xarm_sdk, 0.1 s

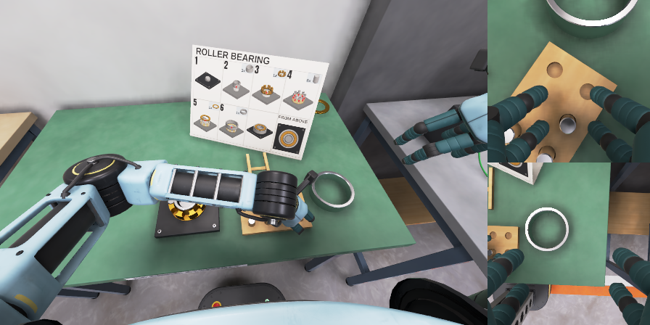R 322 -359 280, 31 2 -95, 6 -100 0, 78, tips 19 -48 131, 19 47 131, -19 47 131, -19 -47 131. L 316 -149 59, 24 -35 -90, -83 -56 0, 37, tips 18 26 131, 19 -26 131, -19 -27 131, -19 27 131. Base. Camera 126 -9 538, 59 -5 -80, -9 -100 0
right.set_servo_cartesian([322.2, -359.2, 279.9, -180.0, -18.0, 3.7])
right.set_gripper_position(597)
right.move_thumb(18.6, -47.5, 130.8)
right.move_index(18.6, 47.1, 131.2)
right.move_middle(-18.6, 47.4, 131.2)
right.move_ring(-18.6, -47.1, 131.2)
left.set_servo_cartesian([315.8, -149.1, 59.0, -179.9, -25.3, -56.1])
left.set_gripper_position(279)
left.move_thumb(18.4, 26.5, 131.2)
left.move_index(18.6, -26.4, 131.3)
left.move_middle(-18.6, -26.7, 131.0)
left.move_ring(-18.6, 26.6, 131.0)
base.move(0.0, 0.0, 0.0)

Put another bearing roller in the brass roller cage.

right.set_servo_cartesian([322.2, -359.5, 279.9, -180.0, -17.9, 3.7])
right.set_gripper_position(598)
right.move_index(18.6, 47.0, 131.3)
right.move_middle(-18.6, 47.2, 131.2)
right.move_ring(-18.6, -47.3, 131.2)
left.set_servo_cartesian([316.9, -148.2, 50.4, -180.0, -25.3, -56.0])
left.set_gripper_position(219)
left.move_thumb(18.4, 20.5, 131.2)
left.move_index(18.6, -20.4, 131.3)
left.move_middle(-18.6, -20.7, 131.0)
left.move_ring(-18.6, 20.6, 131.0)
base.move(-0.1, -0.2, 0.0)
